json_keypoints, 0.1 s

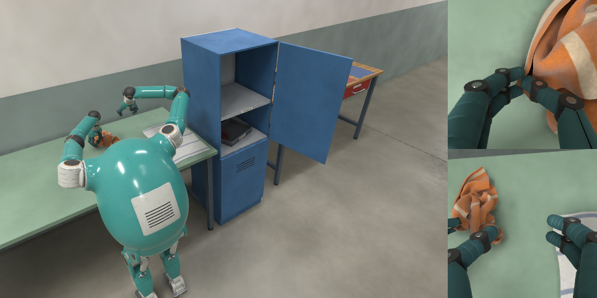R 640 -212 1018, 59 0 -81, -1 -100 -1, 60, tips 0 -39 146, 12 38 147, -12 38 147. L 692 14 836, 25 11 -96, 35 -94 -2, 0, tips 0 6 145, 12 -5 147, -12 -4 146. Base. Camera -1046 291 1908, 65 -49 -58, -61 -80 0
{"right": {"points": [569.0, -212.2, 1114.4, 640.3, -172.0, 1018.0, 639.6, -251.6, 1017.2], "thumb": [0.0, -39.0, 145.5], "index": [11.5, 37.8, 146.6], "middle": [-11.5, 37.6, 146.5]}, "left": {"points": [662.0, 0.8, 951.1, 695.4, 4.8, 835.5, 688.4, 23.6, 835.9], "thumb": [0.0, 6.4, 145.2], "index": [11.5, -5.2, 147.4], "middle": [-11.5, -3.7, 145.9]}, "base": [0.0, 0.0, 0.000]}

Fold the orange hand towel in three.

{"right": {"points": [569.1, -212.3, 1113.9, 640.3, -172.0, 1017.4, 639.6, -252.0, 1016.7], "thumb": [0.0, -39.3, 145.5], "index": [11.5, 38.2, 146.6], "middle": [-11.5, 38.0, 146.6]}, "left": {"points": [647.1, 8.2, 961.4, 680.1, 12.1, 845.6, 673.1, 30.9, 846.0], "thumb": [0.0, -8.2, 137.6], "index": [11.5, 8.9, 140.9], "middle": [-11.5, 6.4, 141.3]}, "base": [-0.2, -0.1, 0.000]}
